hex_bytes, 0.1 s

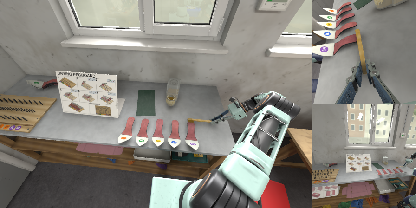R 389 724 480, -73 69 -5, 11 20 97, 13. Base. Head 6 49. Camera 758, 0 75 66, 100 0 0

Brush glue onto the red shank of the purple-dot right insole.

82278A7E37807FE78DEEB800800800800800
